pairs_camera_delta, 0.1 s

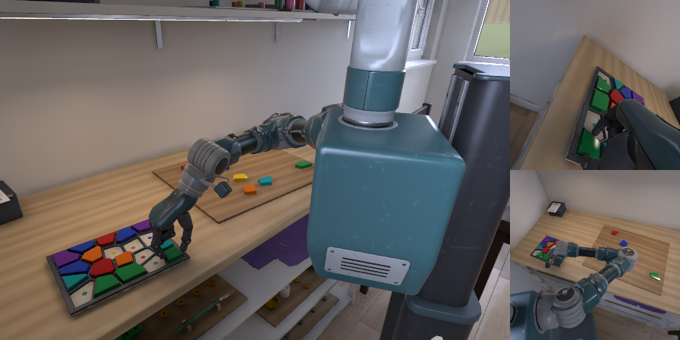R -183 178 735, -2 91 42, -84 22 -50, 19, tips 15 24 124, 15 71 125, 7 45 62, -10 42 56, -22 42 50. Base. Camera 503, 2 -91 -42

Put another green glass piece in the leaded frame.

position x=+0 y=+0 z=+0 grip=+4 thumb thumb_x=+0 thumb_y=-4 thumb_z=+0 index index_x=+0 index_y=+2 index_z=+0 middle middle_x=+0 middle_y=+0 middle_z=+0 ring ring_x=+0 ring_y=+0 ring_z=+0 little little_x=+0 little_y=+0 little_z=+0 | base forward=+0 left=+0 turn_left=+0.0
